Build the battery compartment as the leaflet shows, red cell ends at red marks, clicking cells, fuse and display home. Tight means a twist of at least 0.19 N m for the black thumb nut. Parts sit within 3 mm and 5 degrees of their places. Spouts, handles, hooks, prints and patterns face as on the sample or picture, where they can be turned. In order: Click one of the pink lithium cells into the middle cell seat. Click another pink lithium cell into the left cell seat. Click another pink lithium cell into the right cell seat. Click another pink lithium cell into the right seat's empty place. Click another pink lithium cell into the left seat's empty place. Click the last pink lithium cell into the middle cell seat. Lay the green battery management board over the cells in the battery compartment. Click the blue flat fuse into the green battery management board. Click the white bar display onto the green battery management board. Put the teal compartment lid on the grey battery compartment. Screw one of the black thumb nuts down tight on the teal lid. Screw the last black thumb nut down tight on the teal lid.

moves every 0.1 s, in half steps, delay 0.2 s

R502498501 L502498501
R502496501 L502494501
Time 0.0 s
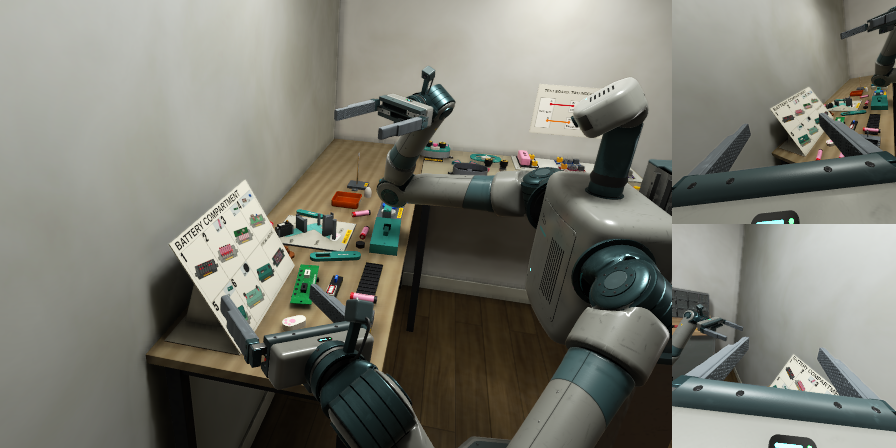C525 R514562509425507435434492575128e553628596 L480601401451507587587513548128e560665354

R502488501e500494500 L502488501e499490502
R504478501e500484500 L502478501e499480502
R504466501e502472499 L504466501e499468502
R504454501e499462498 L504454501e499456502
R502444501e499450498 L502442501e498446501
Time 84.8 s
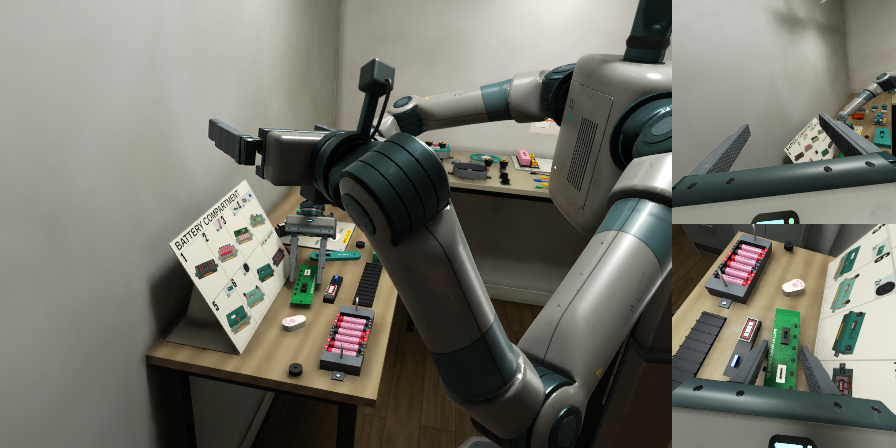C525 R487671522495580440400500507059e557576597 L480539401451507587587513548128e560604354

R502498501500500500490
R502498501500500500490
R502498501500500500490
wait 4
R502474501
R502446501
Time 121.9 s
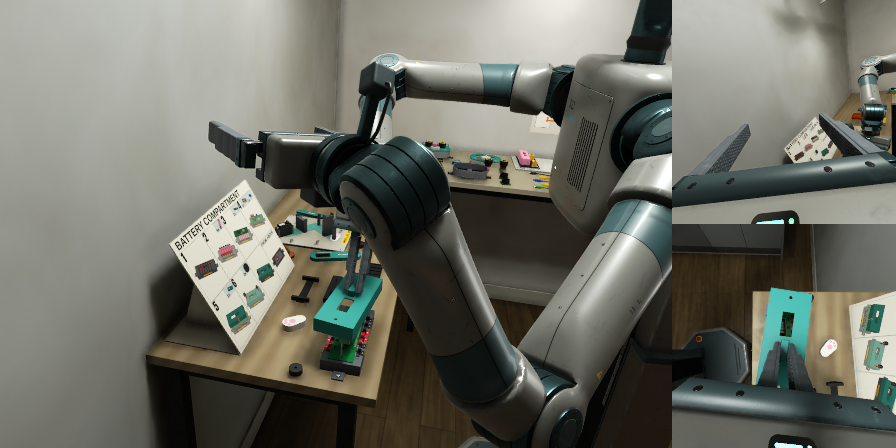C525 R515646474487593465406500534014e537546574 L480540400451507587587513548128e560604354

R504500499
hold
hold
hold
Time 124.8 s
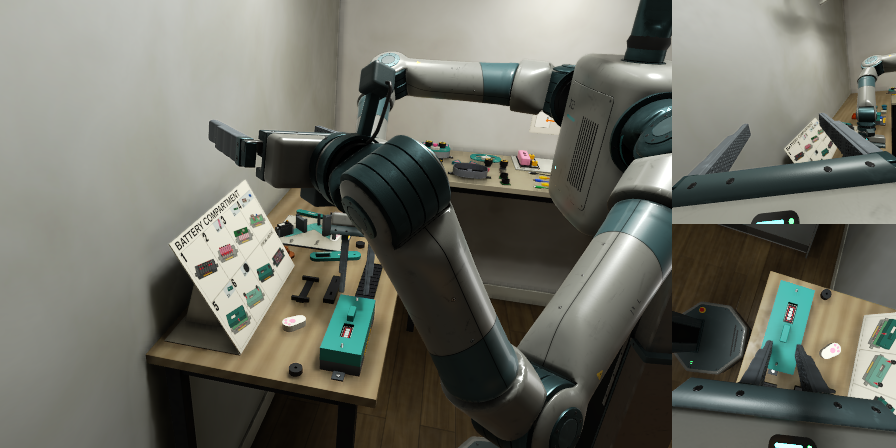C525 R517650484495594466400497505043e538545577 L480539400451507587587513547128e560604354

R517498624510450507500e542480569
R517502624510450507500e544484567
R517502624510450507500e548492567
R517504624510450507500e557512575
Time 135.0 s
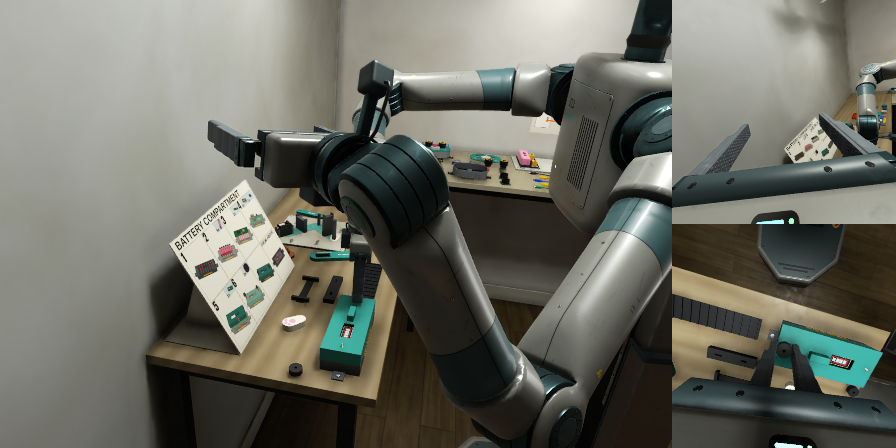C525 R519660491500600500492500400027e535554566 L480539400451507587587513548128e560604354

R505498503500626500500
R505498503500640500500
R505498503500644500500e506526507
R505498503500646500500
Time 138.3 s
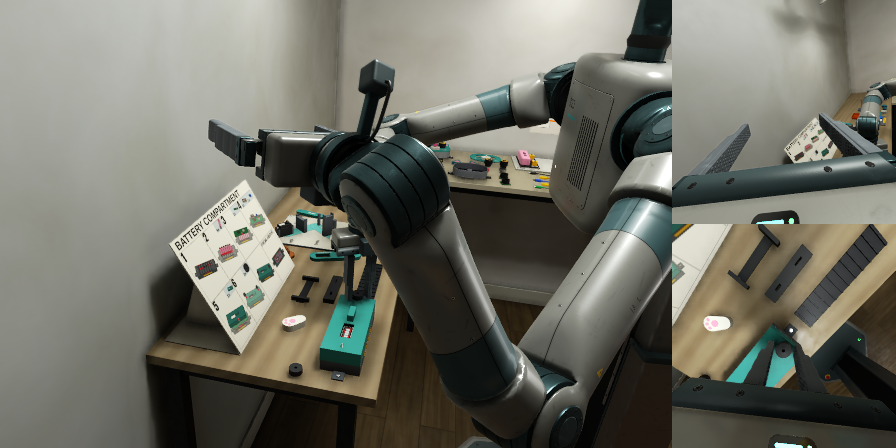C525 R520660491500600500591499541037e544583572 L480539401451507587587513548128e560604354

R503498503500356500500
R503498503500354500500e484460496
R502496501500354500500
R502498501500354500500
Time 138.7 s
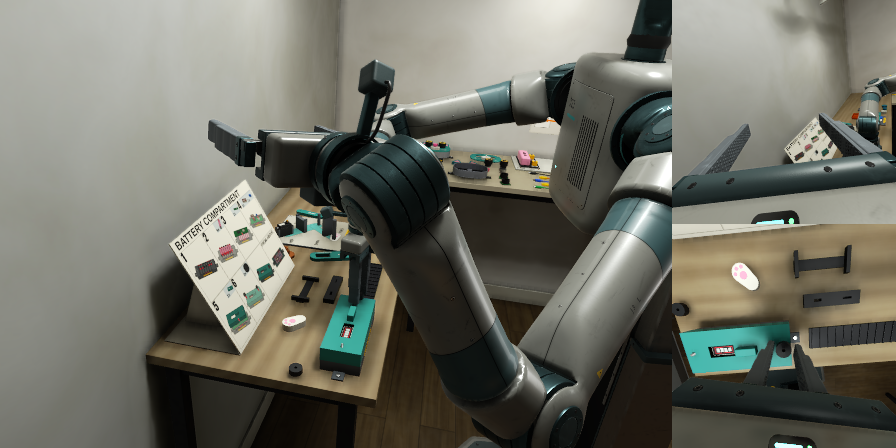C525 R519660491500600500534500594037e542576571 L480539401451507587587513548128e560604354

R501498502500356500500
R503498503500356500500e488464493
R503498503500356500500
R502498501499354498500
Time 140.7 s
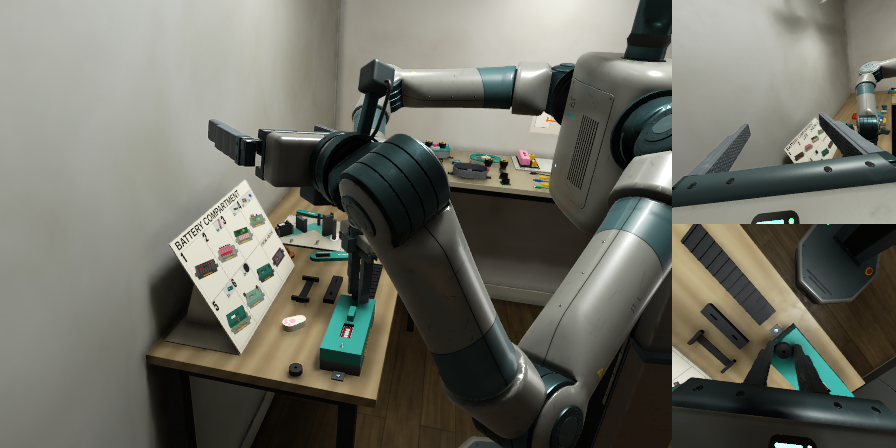C525 R519660491500600500556500417037e534551565 L480539401451507587587513548128e560604354

R502498501500442500500
R502498501
R501498502501492502463
hold
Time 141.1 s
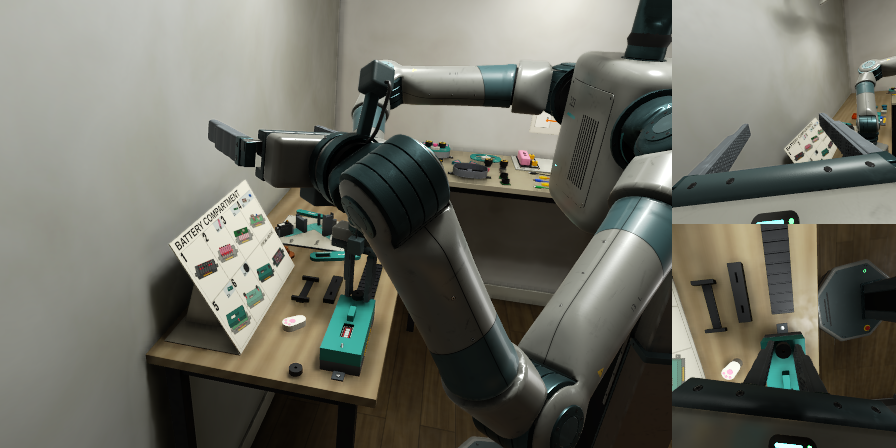C525 R520660491500600500590500457037e533549563 L480539401451507587587513548128e560604354

hold
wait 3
R502498501500546500500
R502498501500592500500e501510504
R502498501500626500500
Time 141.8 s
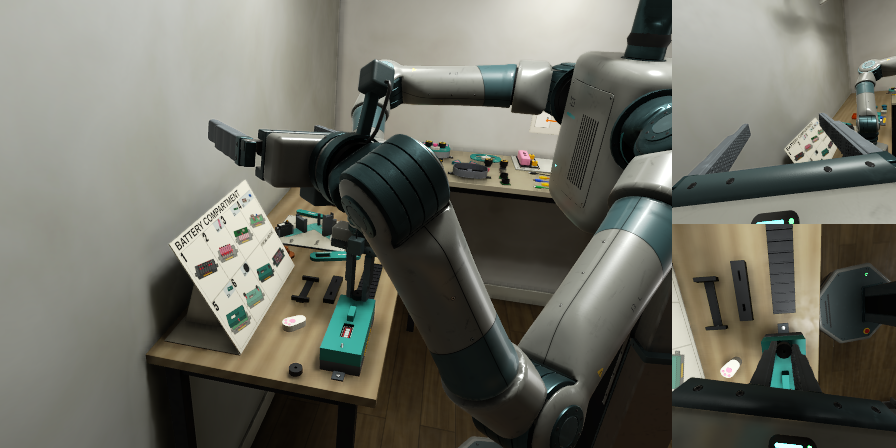C525 R519660491500600500591500458027e533549563 L480539401451507587587513548128e560604354

R502498501500638500500
R502498501500642500500
R502498501500644500500
R502498501500646500500
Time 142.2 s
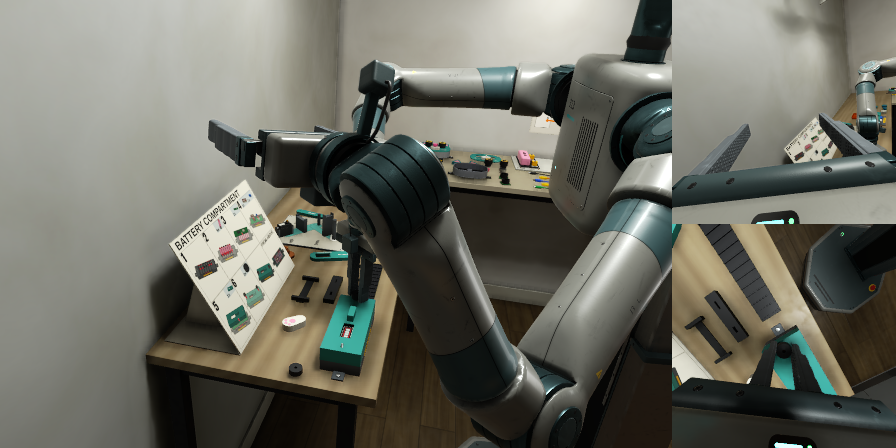C525 R519660491500600500553500415027e534551564 L480539400451507587587513548128e560604354

R503498503500646500500e507526509
R503498503500646500500
R503498503500646500500
R503498503500646500500
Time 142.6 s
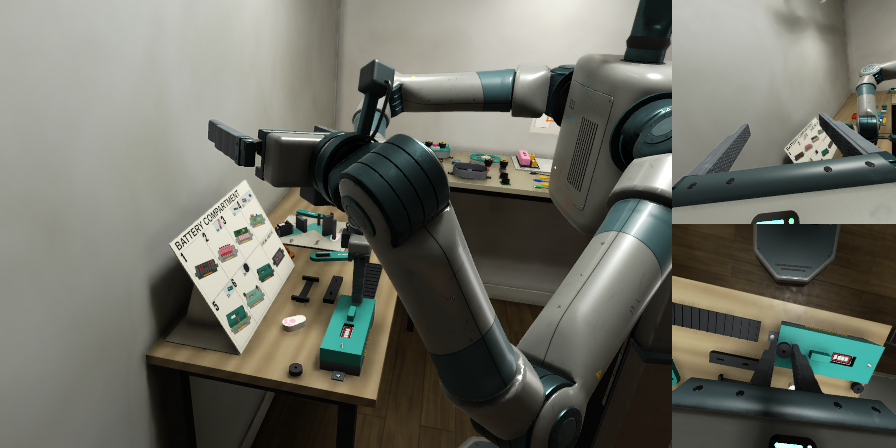C525 R519660491500600500475500403027e535555566 L480539401451507587587513548128e560604354

R503498503500644500500e507526509
R503498503500644500500
R503498503500644500500
R504498505500646500500
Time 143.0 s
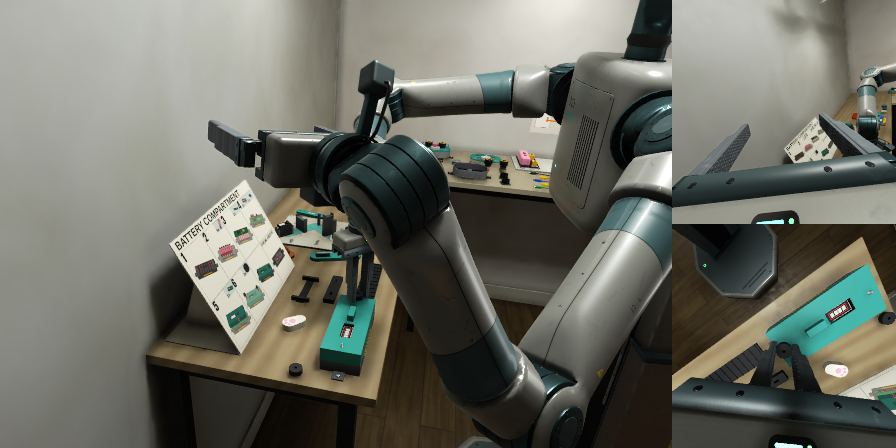C525 R519660491500600500412500452027e536560568 L480539400451507587587513548128e560604354

R504498505500646500500e509528508
R504498505500646500500
R505498505500646500500
R505498505500646500500
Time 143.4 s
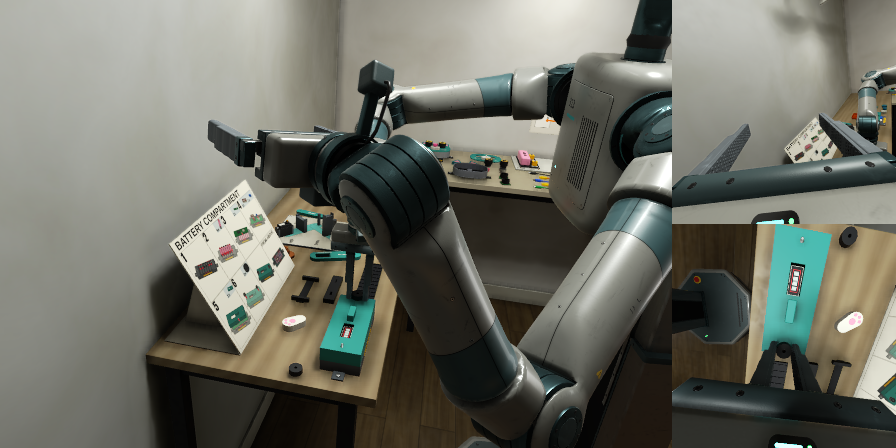C525 R519660491500600500405500531026e537564569 L480539400451507587587513548128e560604354

R505498505500644500500
R505498505500644500500e511534503
R505498505500644500500
R505498503502646499500
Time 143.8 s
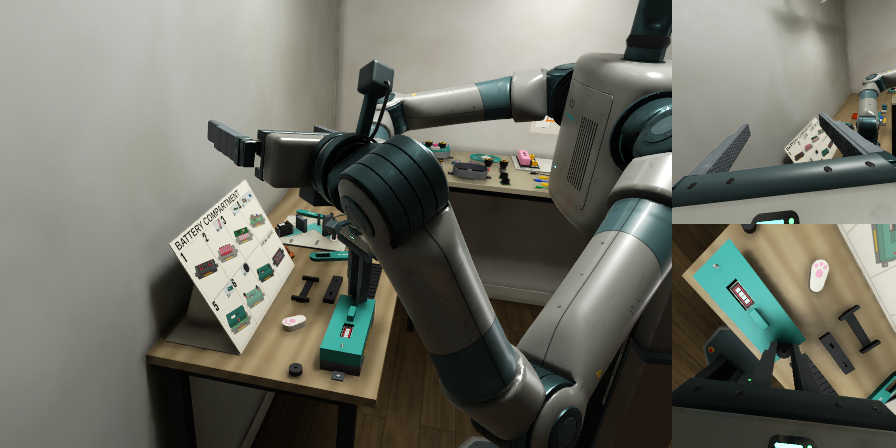C525 R519660491500600500457500590026e539570571 L480539401451507587587513548128e560604354

R505498503500646500500
R507496502500646500500e512536499
R507496502500644500500
R507496502499644498500
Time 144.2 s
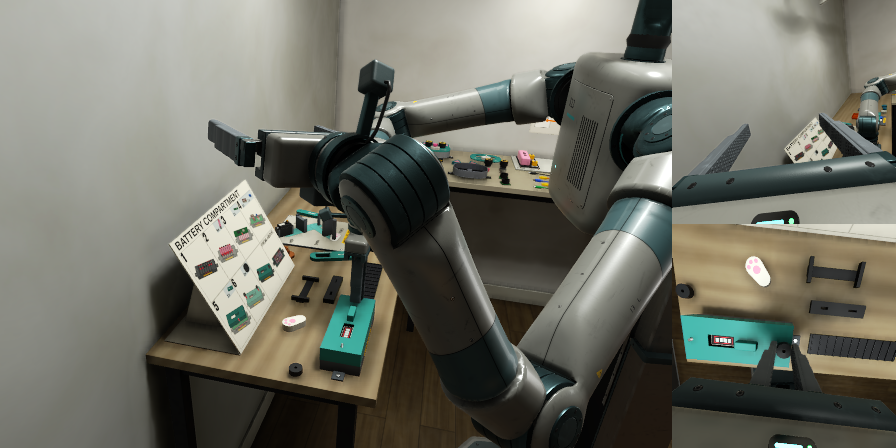C525 R519660491499600500537500593026e542576572 L480539401451507587587513547128e560604354

R505496503499638498510
R505496503499600498500
hold
R504500501500522500500
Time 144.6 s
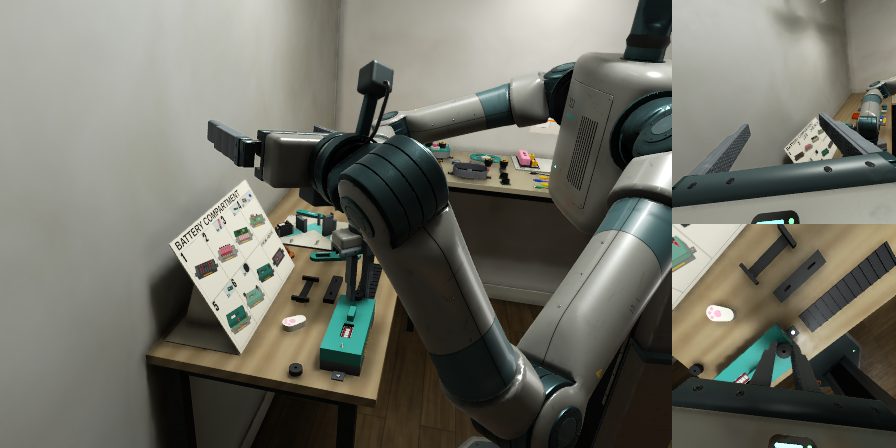C525 R519660491499600500592500538029e544582572 L480539401451507587587513547128e560604354

hold
hold
hold
hold
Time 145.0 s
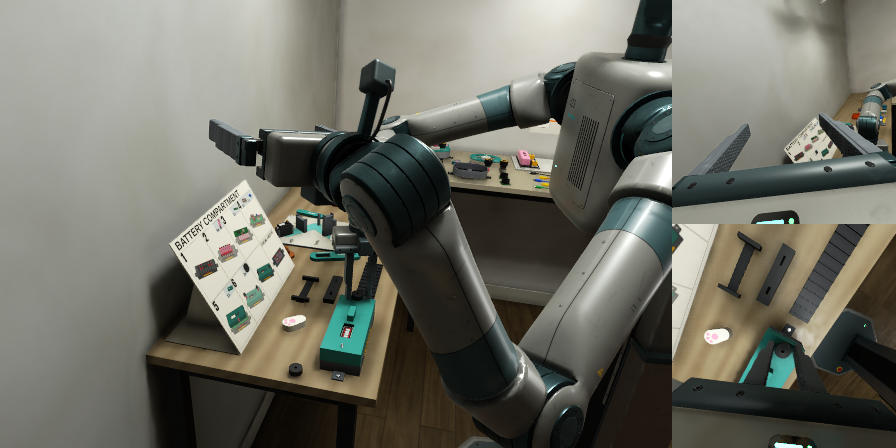C525 R520660491500600500599500515036e545584572 L480539401451507587587513548128e560604354

hold
R502498501500454500500e489478499
R501498502500410500500
R501498502500374500500
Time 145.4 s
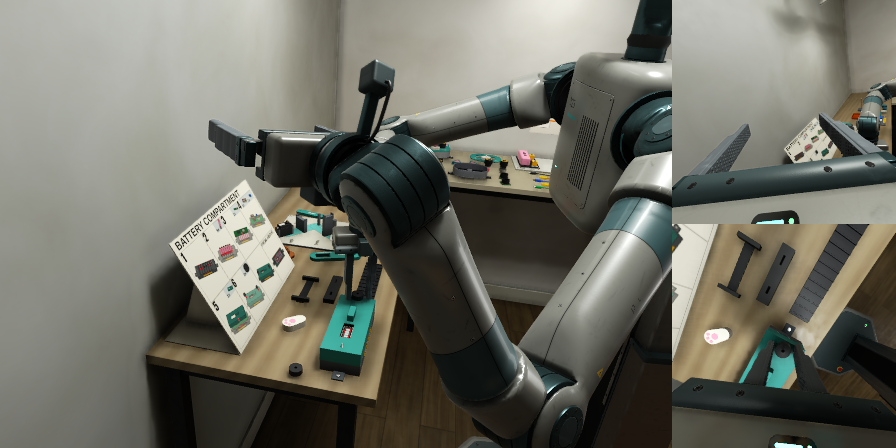C525 R520660491500600500599500516036e545584572 L480539401451507587587513548128e560604354

R501496502500362500500
R502498501500358500500
R502496501500356500500e484460494
R502498501500354500500
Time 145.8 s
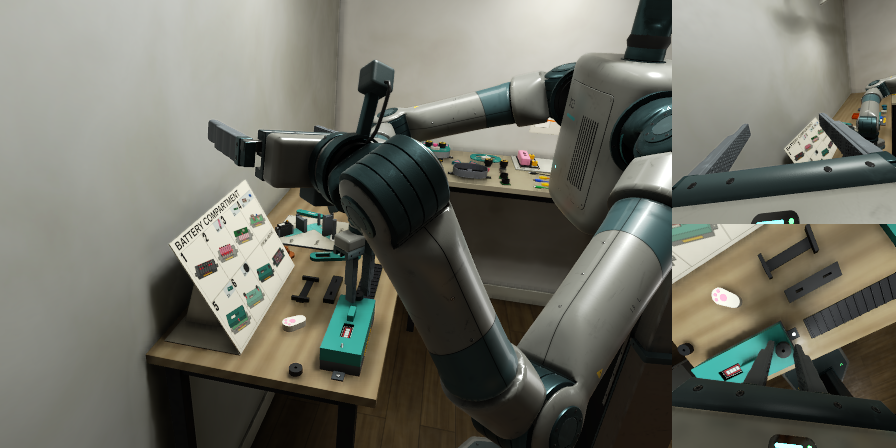C525 R519660491500600500568500573036e543579572 L480539400451507587587513548128e560604354

R502498501500354500500
R502498501499356498500
R503498503500356500500e488464493
R501498502500356500500
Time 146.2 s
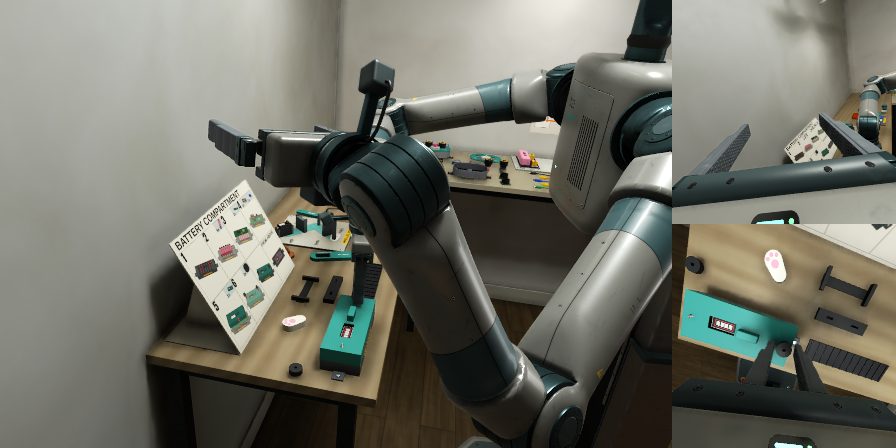C525 R520660491500600500493500600036e540573571 L480539401451507587587513548128e560604354

R502498501500354500500
R502498501500354500500
R502498501500354500500
R502498501500356500500e488466489
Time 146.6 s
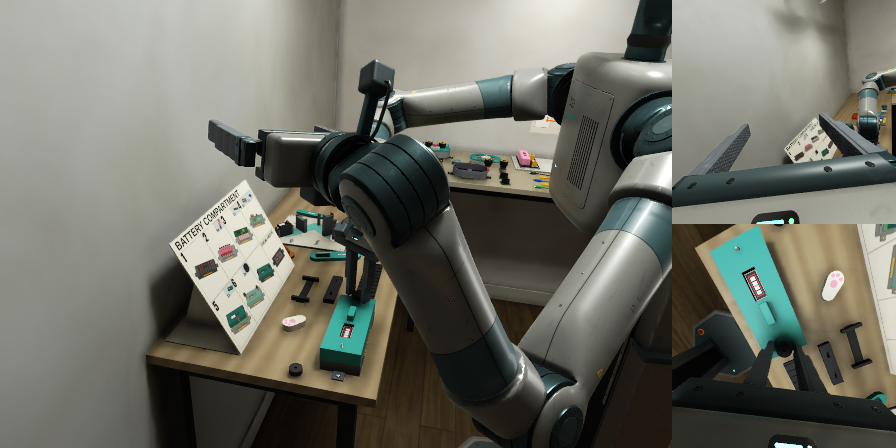C525 R519660491500600500423499563036e538567570 L480539401451507587587513548128e560604354

R502498501500356500500
R502498501500356500500
R502498501500354500500
R503498503502354499500
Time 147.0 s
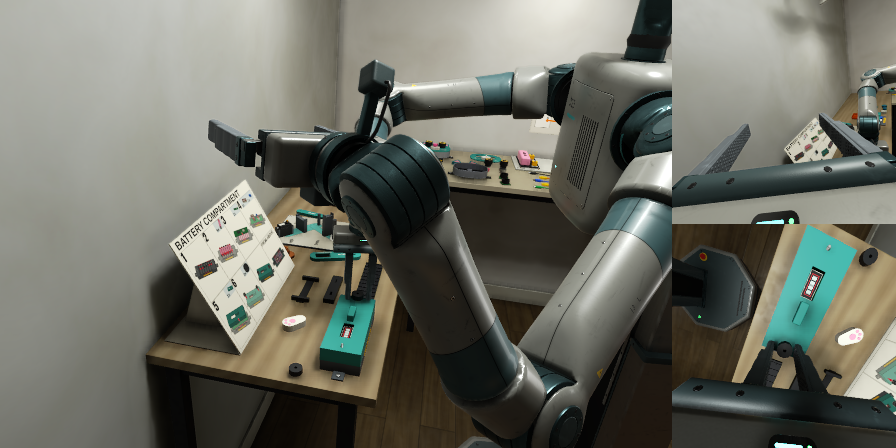C525 R519660491499600500401499487036e537562569 L480539401451507587587513548128e560604354

R503498503502354499500
R503498503500356500500e492472486
R501498502500356500500
R502498501500354500500
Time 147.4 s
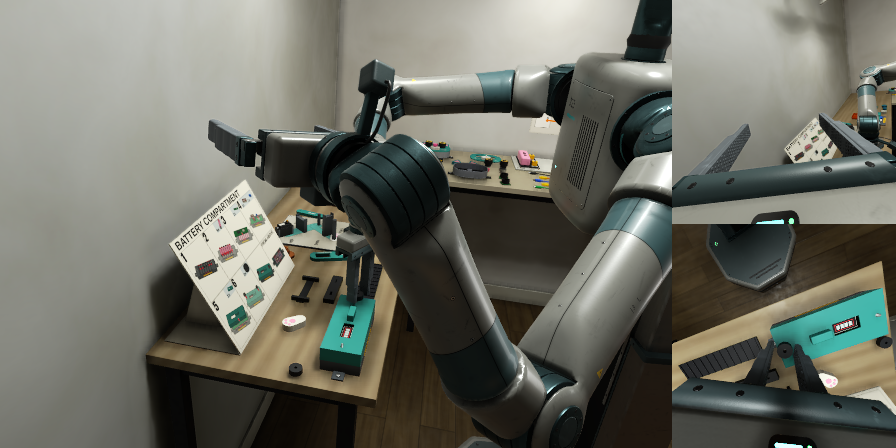C525 R520660491500600500441500419036e535557567 L480539401451507587587513548128e560604354

R502498501500354500500
R502496501500354500500
R502498501502356499500
R502498501502356499500
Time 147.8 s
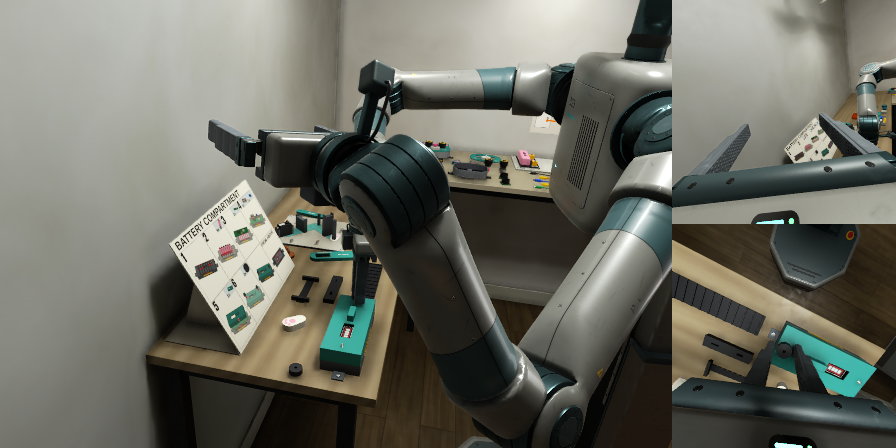C525 R519660491500600500519500402036e534553565 L480539401451507587587513548128e560604354

R501498502500362500500e494478485
R502498501500400500500
R502498501500444500500
hold
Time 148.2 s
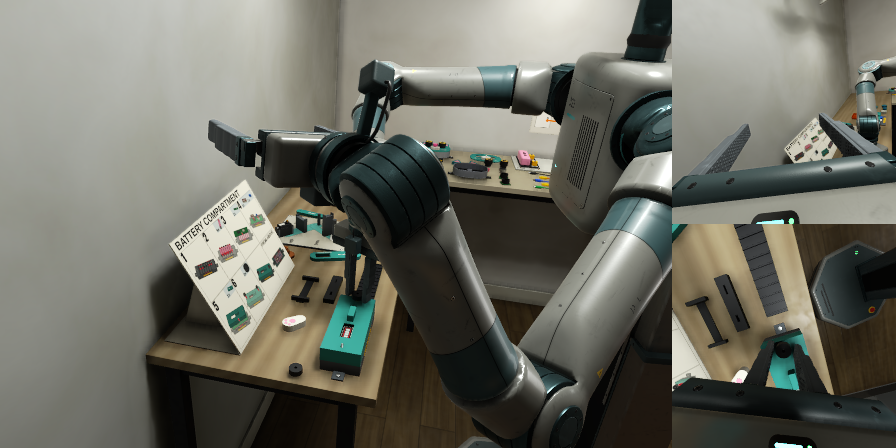C525 R519660491500600500583500444036e533550563 L480539401451507587587513548128e560604354

R503498503500492500463
hold
hold
hold
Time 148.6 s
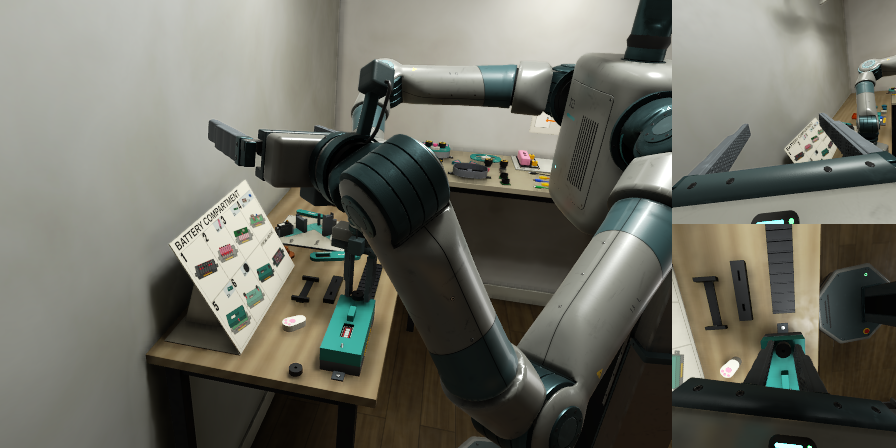C525 R519660491500600500591500459027e533548563 L480539401451507587587513548128e560604354

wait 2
R502498501500546500500
R502498501500592500500
R502498501500626500500
R502498501500638500500
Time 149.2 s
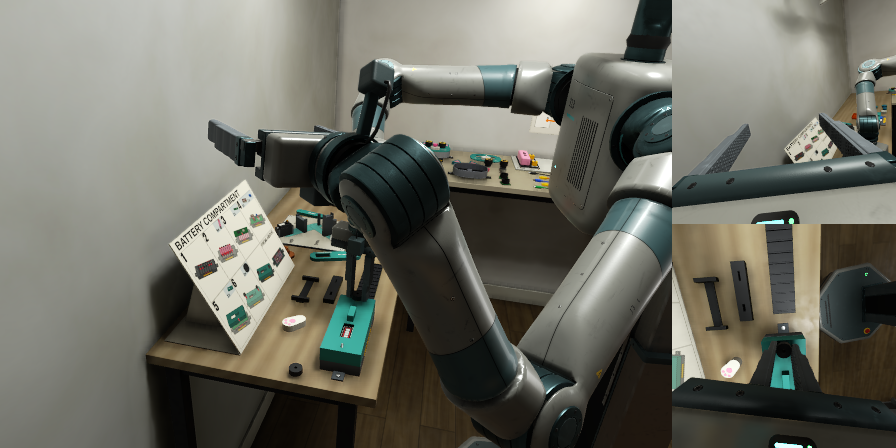C525 R519660491500600500589500454027e533548563 L480539401451507587587513548128e560604354

R502498501500642500500e505522509
R502498501500644500500
R503498503500646500500
R503498503500646500500
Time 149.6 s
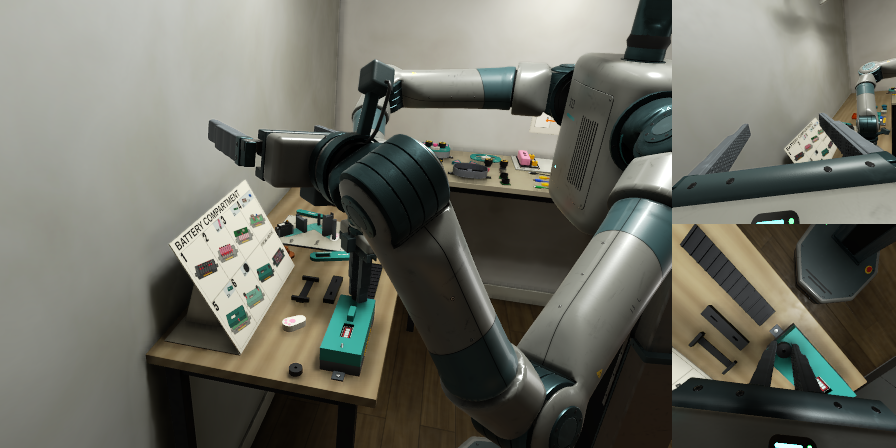C525 R519660491500600500536500407027e534552565 L480539401451507587587513548128e560604354

R503498503500646500500
R503498503500644500500e507526509
R503498503501644502500
R503498503501646502500
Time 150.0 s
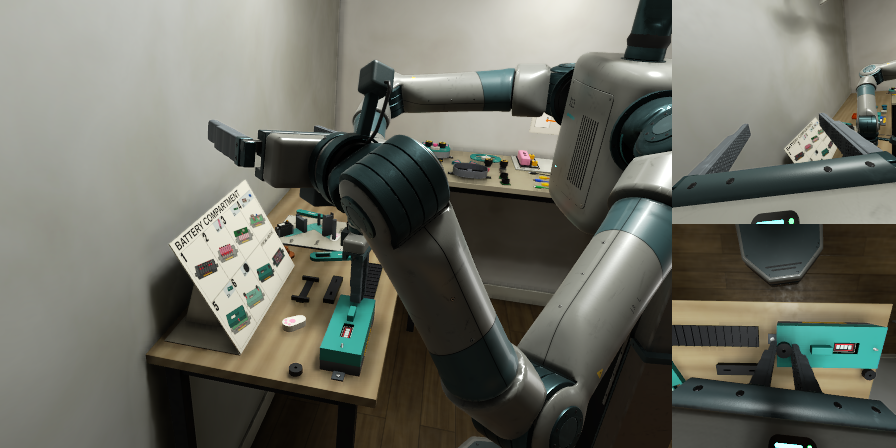C525 R519660491500600500456500410027e535556566 L480539400451507587587513548128e560604354

R503498503501646502500e507526509
R503498503501646502500
R504498505501644502500
R504498505501644502500
